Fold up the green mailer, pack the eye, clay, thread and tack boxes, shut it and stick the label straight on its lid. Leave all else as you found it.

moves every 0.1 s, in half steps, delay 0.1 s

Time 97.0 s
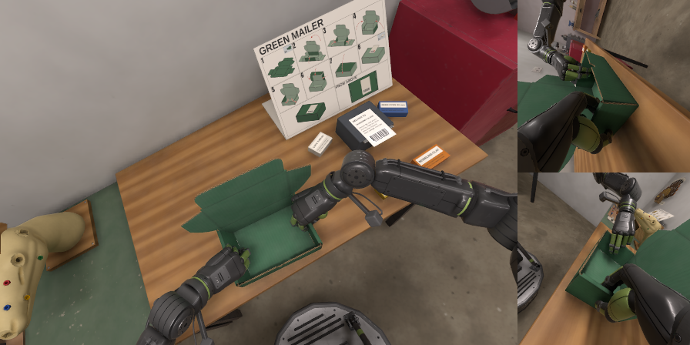C562 R504666297490599497408490462004t515535624i525554626m506554625r490543556l478542551e597622279 L452668276478585549409501458021t516468622i524431625m506433624r490459562l479460556e405631178

R501500498498500499500 L493504499495488519500t501493499i499509499m500505499
L488504499496492512500t501491497i499510498m500506498
Ri496487494m500494497 L487504497498494509500t501490497m500507498
L485506496t501489496l500500499
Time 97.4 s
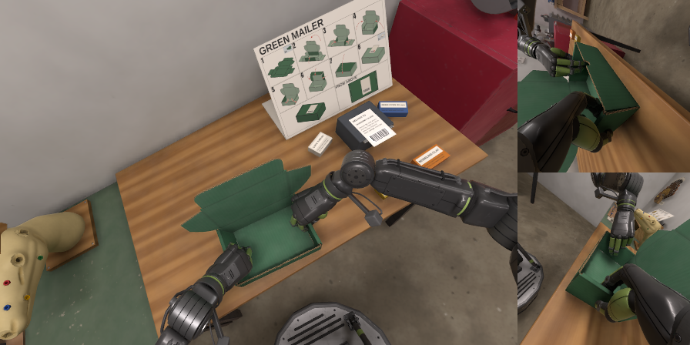C562 R504666296490599496408489462004t516535624i525554626m506555625r490543556l478542551e597622279 L452667276463582544414487451020t516468623i523431625m506433624r490458561l478459555e408634182

L485506496499500502500t501488496i499510498m499508498r500500499
L484506495498502499500t501487495i499511497m499509497
L481506495500502500500t502486495i499512497
L481506495500502500500t502485495m500510497r500500499
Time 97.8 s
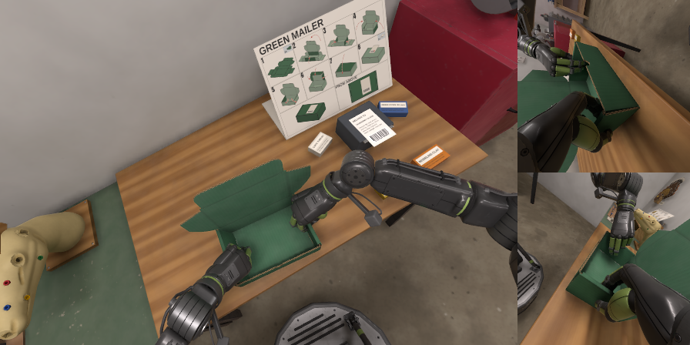C562 R504667296490599496408489462004t516536624i525555626m507555625r490543556l478542551e597622279 L451667276464582544414488451020t515467623i523431625m506433624r490459560l478459554e408634182

L484506495500500500500t502485495i499513497l501500499
Lt502484494i499514496m500512496
L485506496t502484494i498515496
Lt502483493i498516496m499513495r500499499
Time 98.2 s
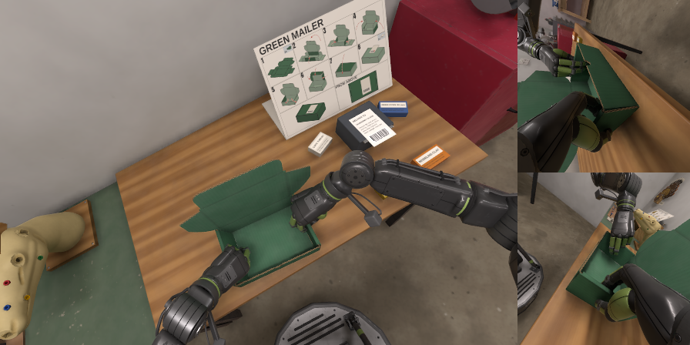C562 R504667296490599496408489462004t516536624i525555626m507556626r490543556l478542551e597622279 L451667275466582546413491452019t515466622i524431625m506432625r490459559l479459553e407633180

Lt502482493m499514495
R504500501t503521491i495483492m499490495 L485506496498500503500t503481492i498517495m499514494l500499499
R504502501t505531484i493477489m498485492 L487504497t503480492m500515494r499500499
R506506499t505533483i493477488m498484492 L487500497t503479491i498518495
R507508498i493477488 L488498499498500503500
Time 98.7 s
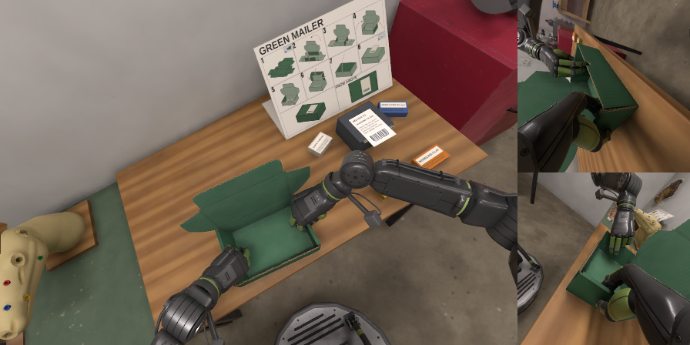C562 R504667296490599496408489462003t516537623i525555626m504555625r490543556l478542551e596622279 L451667275467582546412491453018t515465622i523431625m506432625r490458558l479459553e407633180

R507512498501502498500m503483490 L488496499499502502500t503477490i498519494m499516493r500499499l500500499
R507514498m504482490 L488494499500502500500
R507516498 L488494499501502498500t503476489i498520494m499517493
Rt506532483m501483491 L491496498502504497500
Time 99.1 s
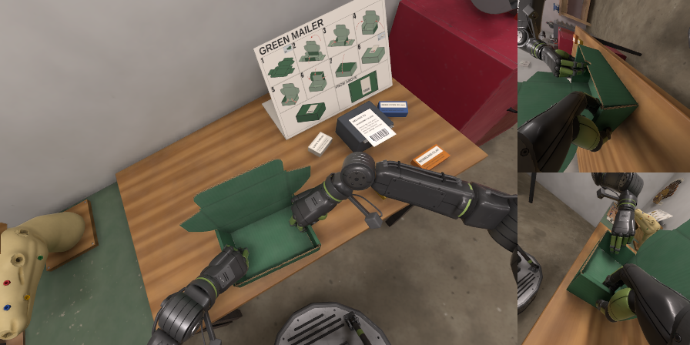C562 R504667296489599496408489463003t515537623i523555626m505555625r490543556l478542551e597622279 L450666275468583546411492454014t516463622i523433625m506435624r490457557l478459552e406632180

Rm499485492 L493498499504506495500t503475488i498519494m500517493r500500499
L494498498505508491500
Rt505532484i496480491m496483491 L496498499505510487500t503477489m499514494l500500499
L495498496508512483500t503477489i498515495m499515494
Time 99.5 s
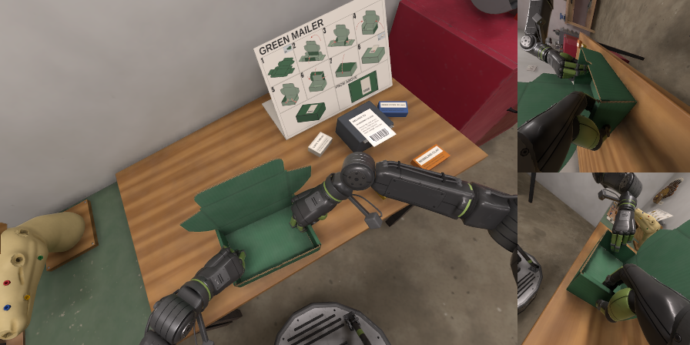C562 R504667296489599496408489463003t515537623i523555626m506555625r490543556l478542551e597622279 L449666275475583550409498459004t516459620i523440624m507440623r490457556l478459551e404630178

L495498496509512482500t502476488m499515493
L496498499507510485500t503475488i498516494m499517492
L497496498506508489500
L498496499
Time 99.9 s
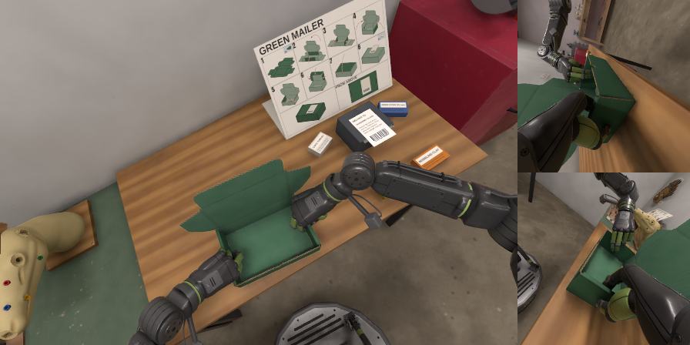C562 R504667296489599497408489463003t515537623i524555626m509555625r490543556l478542551e597622279 L449667275489582556406510467003t516458621i523440625m505440624r490457556l478459551e402627174

hold
L499496502501500498500
Lt502476488i498517493m500518490
hold
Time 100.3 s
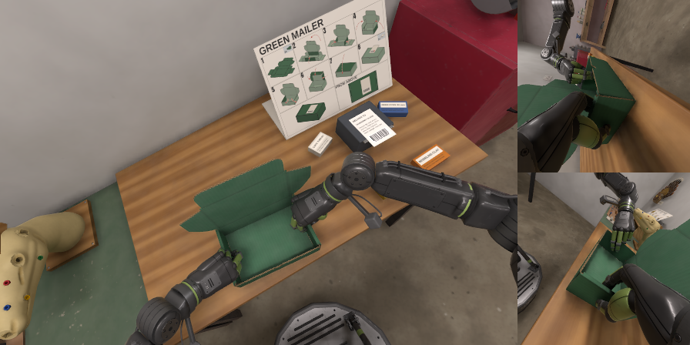C562 R504667296489599497408489463003t515537623i524555626m509555625r490543556l478542551e597622279 L449666275491582557406512468003t516458621i523440625m505440625r490457556l478459551e401627173

L500498500501500498500
R507512495 L498498499505506491500
R507510495 L498500499508512481500
R508506496 L497502500511518473500
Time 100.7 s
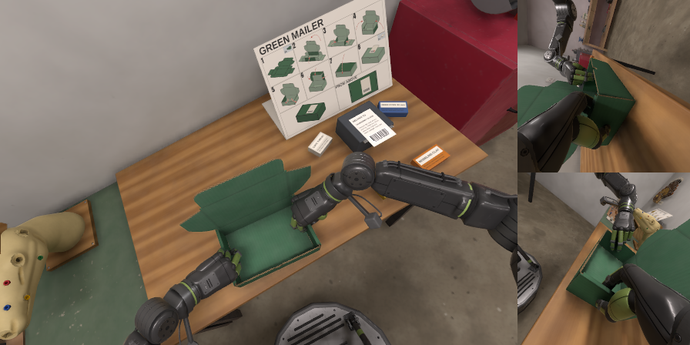C562 R504667296490599497408489463003t515537623i524555626m509555625r490543556l478542551e597622279 L449667275496581558406516471003t516458621i524441625m501440624r490457556l478459551e401626173

R508502496 L497502500513520470500
R507500498 L500502500513518474500
L501502498509514482500
R503500505 L500506497t502473487i498513495
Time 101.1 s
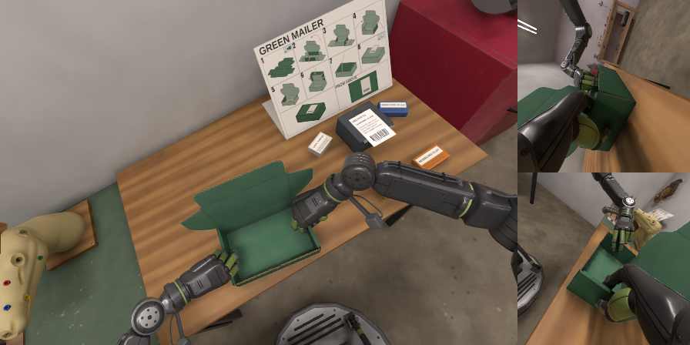C562 R504666295490599496408489463003t517537623i524555626m510555625r490543556l478542551e597622279 L449667276516576563407534483004t515461622i523442624m501442624r490457556l478459551e403629172

L500510497504504495500
L502514497502502501500
L502516497499502504500
L504516498498500506500t502473487m504517489
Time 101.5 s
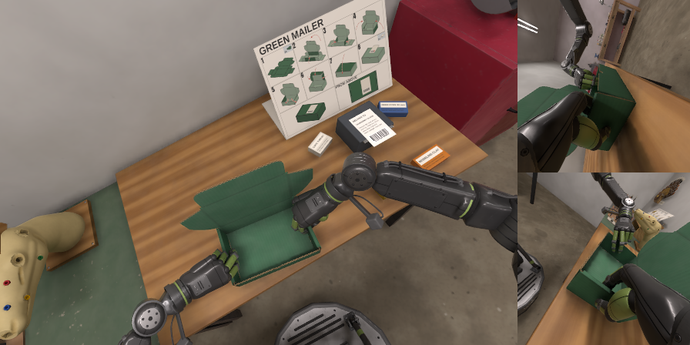C562 R504666295490599496408489463003t517537623i524556626m510555626r490543556l478542551e597622279 L449667276514576563407533481004t514461621i523442624m501442624r490457556l478459551e403629171

L504518498497496510500
L507518498495494513500
L507518498493494515500t502481492i498511497m496512494
L507520498493494512500t501494498i499504499m497505498
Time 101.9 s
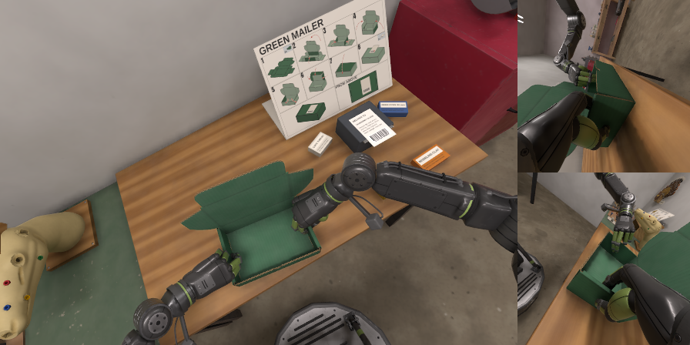C562 R504667295491599496408490463003t517537623i524555626m510555625r490543556l478542551e597622279 L449668276504579561406524475003t514459621i524442624m510441624r490457556l478459551e401627172

L506520499494494511500t500502500i500499500m499500500
L506520499495496509500t500504500i500497499m500498500
L504520498494496508500t500505500i500496499m500496499
L504520498493494509500t501515502i500488500m500489500r500503503l501502502
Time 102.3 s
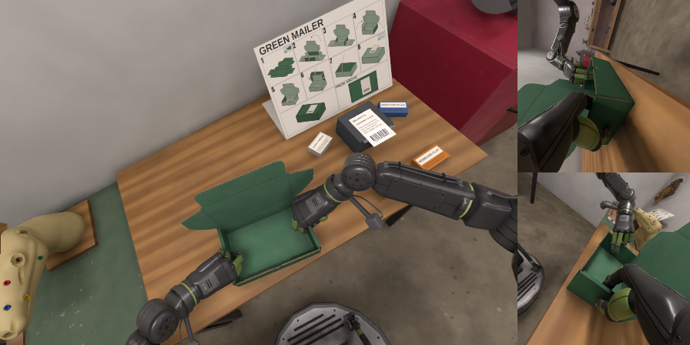C562 R504667295491599496408490463003t517537623i524555626m510555625r490543556l478542551e597622279 L449668276496580560406518471009t513462621i524439624m509438625r490458555l478459550e401625173

L504518498491494511500i500490501m499489500r500502508l501502505
L504520498490494513500t501511502i500494501m498494501r500501509l500501504
L504520498490494513500r499498511l500500506
L503518500491494511500r499498510
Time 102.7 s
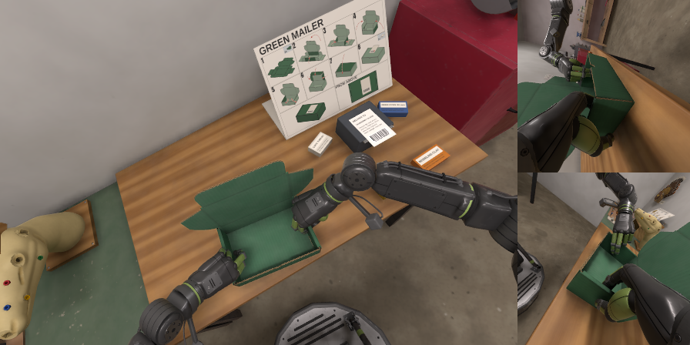C562 R504667295491599496408490463003t517537623i524555626m510555625r490543556l478542551e597622279 L449668275488581557407511466033t514476623i524428625m507428625r491460560l478460555e401626174

Rt502531484i495478489 L503520500493494509500t500501501r499498510l501500504
Lr499499509
L503520500r500499509
Lr500499509
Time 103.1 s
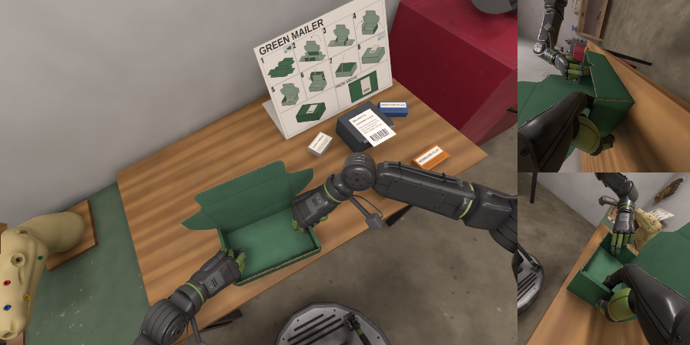C562 R504667295491599496408490463003t516537623i523555626m509555625r490543556l478542551e597622279 L448668275484581556407507463035t514478624i524429625m507428625r490460565l479461560e402627174

Lr500498509
hold
L504516501493502502500
L506508502492504501500
R499500507 L505500507493504499500r499498506
R497500510500496500500 L502494507
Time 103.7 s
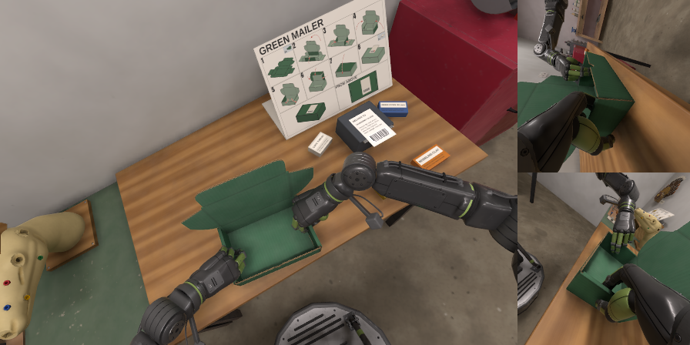C562 R504667295491599496408490463003t516537623i523555626m509555625r490543556l478542551e597622279 L449667275485582555407507465035t514478624i524429625m507428625r490460570l479460560e401626175

R494500518500494500500i496480490m496484490 L501494508497498500500r500498504
R492500524502492501500 L500492510497494500500r500499502
R489498527502490501500 L498494509498492499500r500499500
R488498529500490500500 L498496509500492500500r500501496
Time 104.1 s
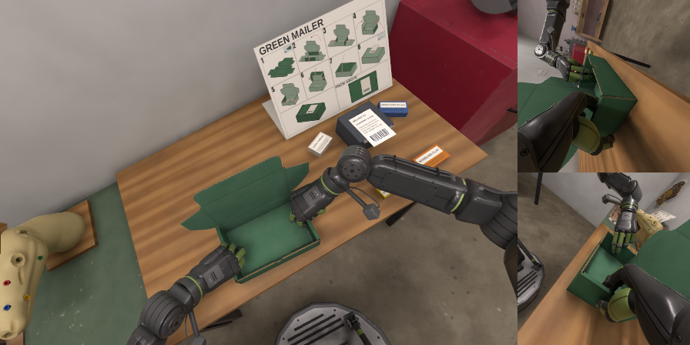C562 R503667300490599496410489459003t514536623i523554626m503555625r490543556l478542551e594622280 L449666277485584553408507462035t514478624i524429625m507428625r490458574l479460560e401626177

R490498523500492500500 L499498507500492500500r500502495
R495498516502494501500 L500498503500494500500r500501496
R498498506m502483489
L501498498r500500498
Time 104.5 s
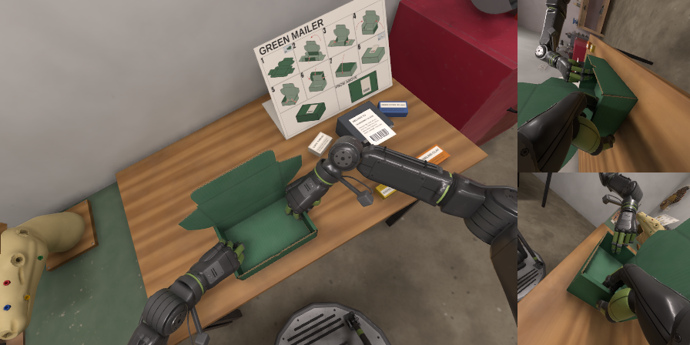C562 R501667304491599495412489454003t514536623i523554625m503555625r490543556l478542551e589622282 L448666279482584552410507458035t514478624i524429625m507428625r490459569l479460560e402627178

Lr500500498
hold
Rt503525490i497485493m500487493 Lr500500498
R501496498t501509497i499495498m500496498 L501496498
R501494498t500499500i500501500m499501500 L501492498
R501490498t499497500i500503500m499503500 L501488498
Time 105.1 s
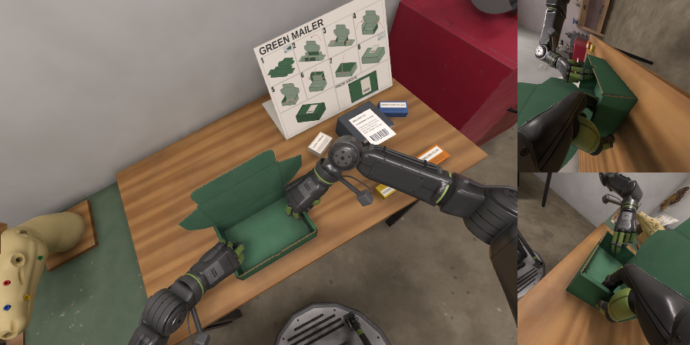C562 R501667304491599495412489454004t515536623i524554626m506555625r490543556l478542551e589622283 L448666279482584552410507458035t514478624i524429625m507428625r490459567l479460560e402627178

R501484498t500496500i500504500m499504500 L501486498
R501474498t500485500i500515499m500516499r500498503l501498503 L501476498492498497500
R502464497t500493501i499509500m501508500r500497504l500499503 L502464497485498490500t501506500i500494500m500494500
R510452497t500486501i499516500m501515500r500498507l501497504 L504450498477498484500t501513500i500487500m500488500
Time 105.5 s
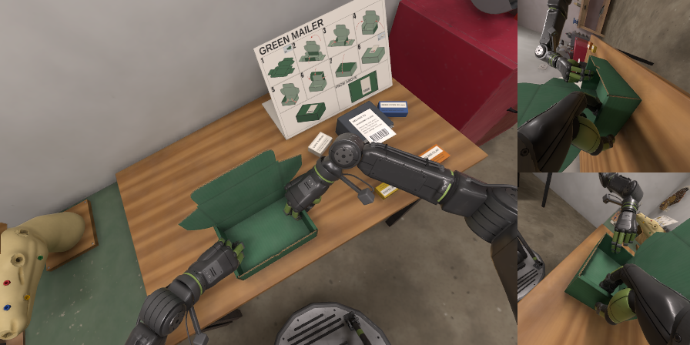C562 R501664304490599495412489454018t514529624i524561626m505562625r490542557l478541551e589621283 L448663279483585550410507457035t514478624i524429625m507428625r490459566l479460560e402626179

R517444501501502498500t501495500i500506500m501505500l501499505 L504442498469498481500m500489500
R536446513501502496500t501485500i500515500m500515500r500500504 L504448498472498483500t500507500
R560454527502500494500t500487500i500514500m500514500l500500503 L505460497480500487500
R582468541503498492500r500500502e540462501 L502478497491500493500
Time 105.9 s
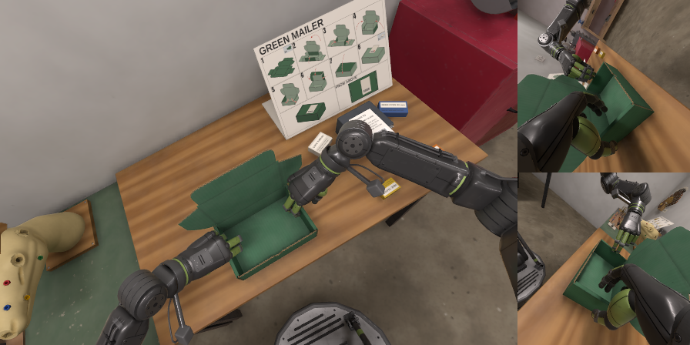C562 R505653306492600496411491454045t515516624i524576626m506576625r490540564l479539557e593616284 L449652278493594533411510454059t515490625i524416625m507416625r490459566l479460560e400622187

R596478550505500491500l500500502 L500490497497500498500
R598484554503512492500 L492496497500498497500
R594490558503530492500 L484494495502494494500t500505500i500495500m500495500
R586496562502554494500 L473490489501490488500t500517500i500483500m500483500
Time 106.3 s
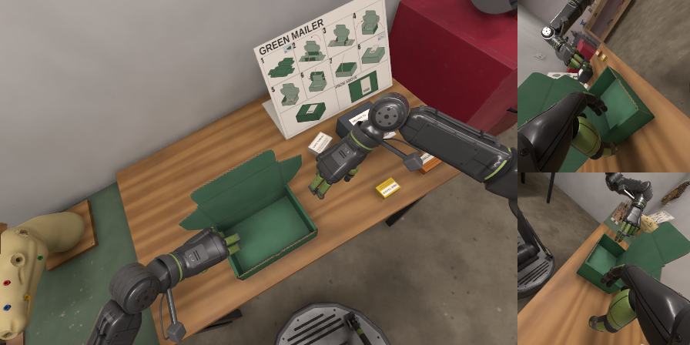C562 R525648316497600499410497457066t515506624i523587626m506587625r490540566l478539560e603609283 L449649277497596528412511454060t515491625i524416625m507416625r490459566l479460560e399620188

R576498562500572497500 L462486483501488486500t500521498i499482500m500479500e484484459
R570500563498586499500 L454484481504486482500
R568502566500594500500 L448484482505486481500i500494499
R567502567501596498500 L448484482504484482500
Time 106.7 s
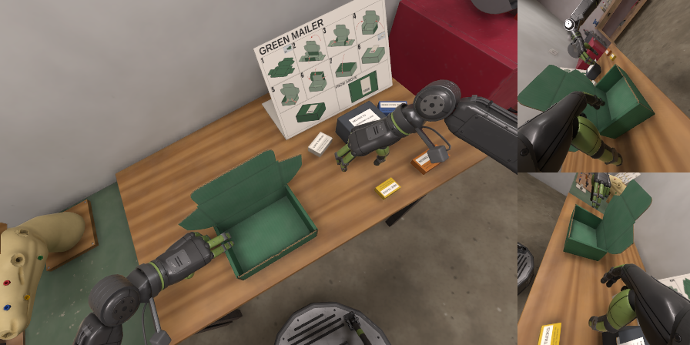C562 R543648330500600499400500507067t515506624i523587626m506587625r490540566l478539560e615604276 L442647275505595530418521446096t515510623i524397625m507395625r490459566l479460560e396618179

R567502567501596498500 L448482482502484481500
R567504567500596500500 L451482482503486480500
R567504567500598500500 L451484482505484481500
R565504566500598500500 L449484481505484481500
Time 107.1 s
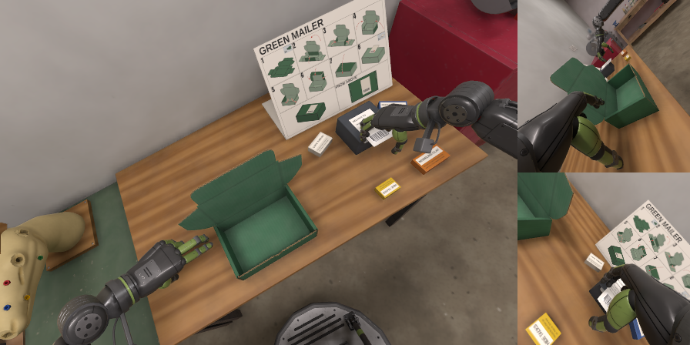C562 R558648345500600499430501571067t515506624i523587626m506587625r490540566l478539560e622600271 L431643271515593533429534438096t515512623i524395625m507394625r490459566l479460560e395615169

R565502566501598498500 L449484481502484481500
R562502564501592498500e470512525 L452484483502486481500
R560502562501588498500 L455486483504488482500
R549502548501572498500 L463488486503490487500
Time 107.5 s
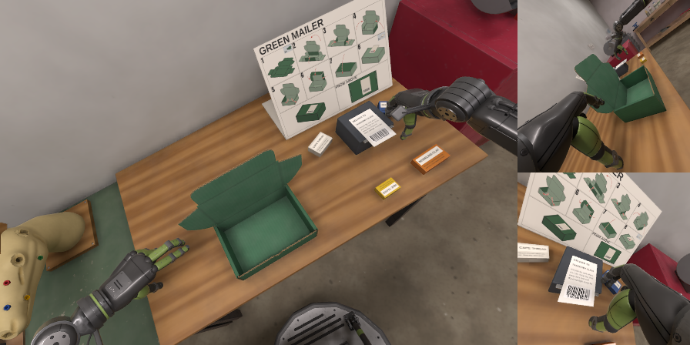C562 R572649360499600499494501600067t515506624i523588626m506587625r490540566l478539560e619601274 L421640268524589538442544432096t515512623i524395625m507394625r490459566l479460560e394612161

R533502533501552498500 L475490490502492491500
R518500516501528498500 L488494493501494496500
R505498504 L497498495500498497500
hold
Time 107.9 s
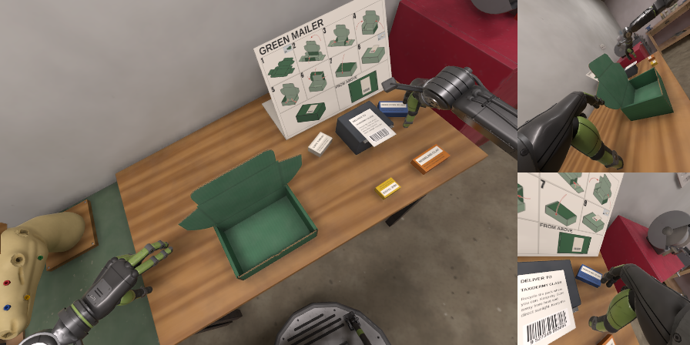C562 R580650368499600500533500594067t515506624i523588626m506587625r490540566l478539560e612604279 L415638266528587541450550429096t515512623i524395625m507394625r490459566l479460560e395611157

R498498499
hold
hold
hold
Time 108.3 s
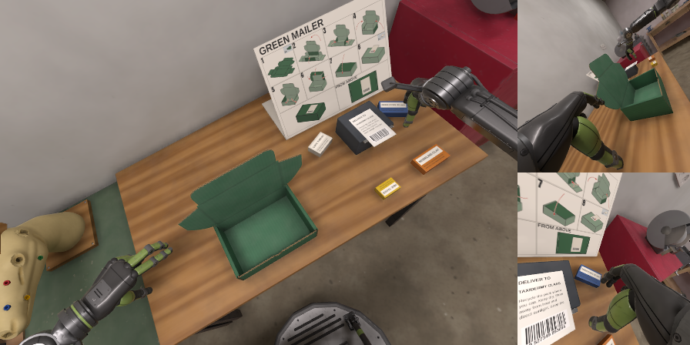C562 R580650368500600500534500594067t515506624i523588626m506587625r490540566l478539560e612604279 L415638266529587541450550429096t515512623i524395625m507394625r490459566l479460560e395611157

B500499501
B499492505
B497480514
B496466524
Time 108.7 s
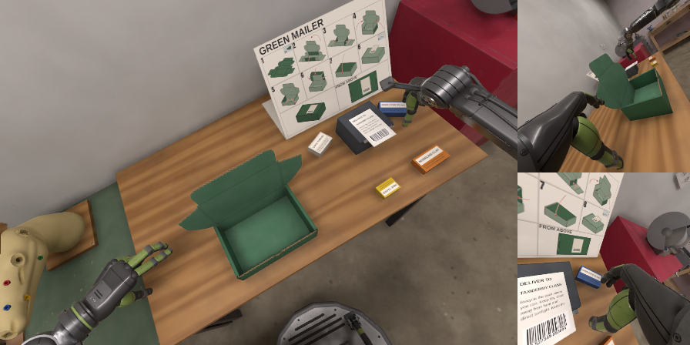C562 R579650369500600500533499595067t515506624i523588626m506587625r490540566l478539560e613604280 L415638265529587541451550429096t515512623i524395625m507394625r490459566l479460560e396611156

B495454532
B494448536
B493446537
B494449535
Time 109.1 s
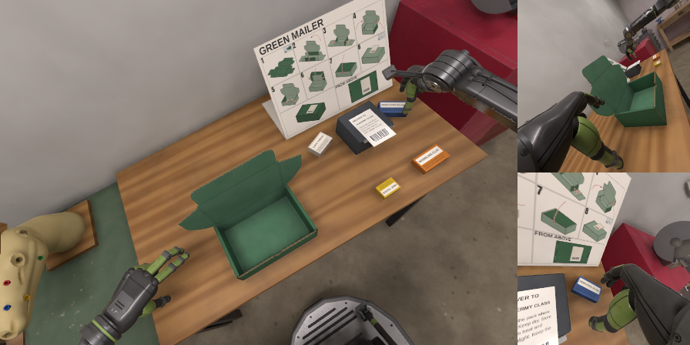C562 R582650381500600500523500597067t515506624i523588626m506587625r490540566l478539560e621604293 L428638262524587544458550424096t515512623i524395625m507394625r490459566l479460560e416611151

B495457530
B496468523
B498482513
hold
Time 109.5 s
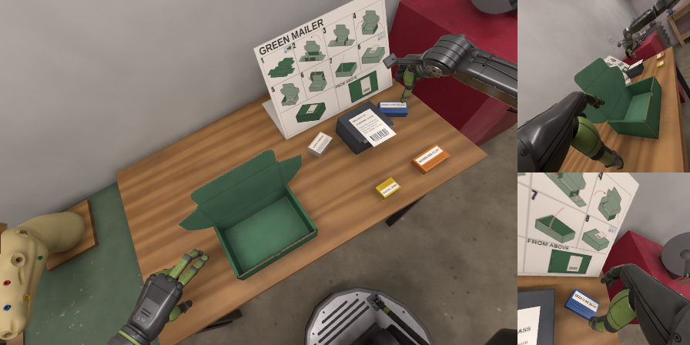C562 R582651392500600500515500599067t515506624i523588626m506587625r490540566l478539560e629604309 L439638260520587545464550421096t515512623i524395625m507394625r490459566l479460560e438611148

hold
hold
hold
hold
